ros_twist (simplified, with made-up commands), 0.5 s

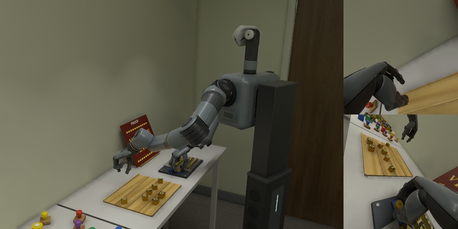R 363 160 840, 1 2 -100, 41 91 2, 28, tips 17 25 123, 26 69 125, 6 69 125, -13 40 67. L 366 530 934, 3 1 -100, -79 -61 -4, 16, tips 16 -24 123, 25 -68 125, 6 -44 75, -13 -40 66. Base. Camera -854 1256 1613, 73 -62 -27, -64 -77 2

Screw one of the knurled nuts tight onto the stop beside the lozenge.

right_twist: {linear: {x: 0.001, y: 0.001, z: -0.002}, angular: {x: 0.02, y: 0.00, z: 0.00}}
right_gripper: {position: 0.019}
right_thumb: {thumb_x: 0.000, thumb_y: 0.008, thumb_z: 0.000}
right_index: {index_x: -0.002, index_y: -0.011, index_z: 0.000}
right_middle: {middle_x: 0.000, middle_y: -0.009, middle_z: 0.000}
right_ring: {ring_x: 0.000, ring_y: 0.000, ring_z: 0.000}
left_twist: {linear: {x: 0.000, y: 0.000, z: 0.000}, angular: {x: 0.00, y: 0.00, z: 0.00}}
left_gripper: {position: 0.016}
left_thumb: {thumb_x: 0.000, thumb_y: 0.000, thumb_z: 0.000}
left_index: {index_x: 0.000, index_y: 0.000, index_z: 0.000}
left_middle: {middle_x: 0.000, middle_y: 0.000, middle_z: 0.000}
left_ring: {ring_x: 0.000, ring_y: 0.000, ring_z: 0.000}
cmd_vel: {linear: {x: 0.000, y: 0.000}, angular: {z: 0.000}}
